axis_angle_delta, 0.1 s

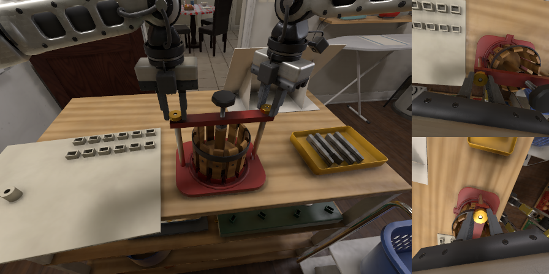R 489 -109 220, 0 0 -100, -78 -63 0, 29. L 441 110 220, 0 0 -100, 13 -99 0, 29. Base. Head 5 44. Camera 122 8 463, 71 7 -70, 10 -100 0

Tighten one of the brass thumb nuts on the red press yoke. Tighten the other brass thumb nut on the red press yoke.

right position: 0.0 0.0 0.0; rotation: 0.00 0.00 -1.00 27.0; gripper: 0.0
left position: 0.0 0.1 0.0; rotation: 0.01 0.00 -1.00 27.0; gripper: 0.0
base: 0.0 0.0 0.0
head: 0.1 0.0
